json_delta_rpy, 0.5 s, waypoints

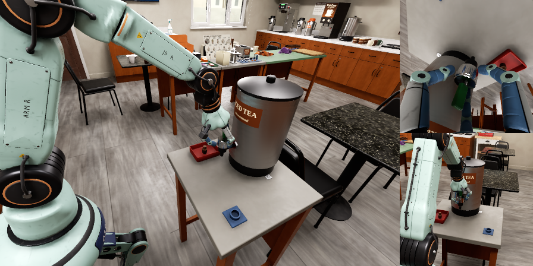R 499 25 966, 36 -3 -93, -17 98 -9, 50, tips 0 -33 146, 29 17 147, -29 17 146. Camera 211 -436 1365, 32 76 -57, 93 -37 3

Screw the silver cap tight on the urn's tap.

{"arm": {"position": {"x": -0.7, "y": 0.5, "z": -1.0}, "rotation": {"roll": -17.1, "pitch": 10.7, "yaw": 53.9}, "grip": 0.36, "thumb": {"thumb_x": 0.0, "thumb_y": 0.4, "thumb_z": 0.0}, "index": {"index_x": -0.1, "index_y": 0.0, "index_z": 0.1}, "middle": {"middle_x": 0.5, "middle_y": -0.2, "middle_z": 0.0}}}
